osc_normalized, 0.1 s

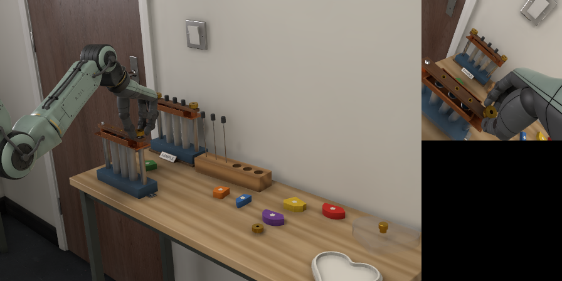R 620 233 193, 0 0 -100, 96 27 0, 22, tips 19 34 148, 31 75 150, 7 76 150, -14 52 68. Base. Camera -97 -1155 749, 53 77 -36, 81 -58 -5

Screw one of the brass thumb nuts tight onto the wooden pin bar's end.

[0.052, 0.068, 0.001, 0.000, 0.000, 0.000, 0.56, 0.000, -0.011, 0.000, 0.001, 0.011, 0.005, 0.002, 0.007, 0.000, 0.000, 0.000, 0.000, 0.000, 0.000, 0.000]
